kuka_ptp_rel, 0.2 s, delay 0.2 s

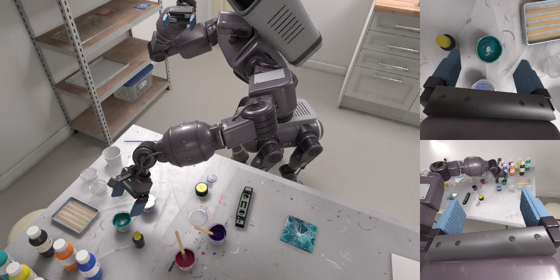R joints 113 32 -15 141 -125 80 39, 543 52 1164, 33 94 -7, 94 -33 -3, 94. L joints -36 114 68 80 76 -50 -126, 804 627 862, 49 32 -81, 54 -84 0, 90. Torso joints 28. Camera 661 1196 1645, -15 -70 -70, -98 21 0

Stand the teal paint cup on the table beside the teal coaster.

L: PTP_REL {A1 -2.22, A2 2.80, A3 -1.60, A4 -4.16, A5 2.95, A6 3.48, A7 -1.32}
L: GRIP(84.0)
